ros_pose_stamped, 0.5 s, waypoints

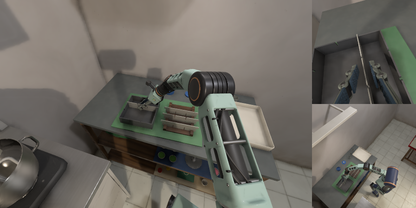R 437 585 58, -21 60 -77, 94 33 0, 31. Base. Head 33 46. Camera -13 179 684, 58 38 -72, 55 -84 0
pose: {position: {x: 0.4367, y: 0.5849, z: 0.0583}, orientation: {x: -0.545, y: -0.768, z: -0.196, w: 0.273}}
gripper: {position: 0.0310}
base: {forward: 0.0000, left: 0.0000, turn_left: 0.000}
head: {pan: 0.581, tilt: 0.799}

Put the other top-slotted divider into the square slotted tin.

pose: {position: {x: 0.4372, y: 0.5840, z: 0.0792}, orientation: {x: -0.545, y: -0.768, z: -0.196, w: 0.273}}
base: {forward: 0.0000, left: 0.0001, turn_left: 0.000}
head: {pan: 0.579, tilt: 0.798}
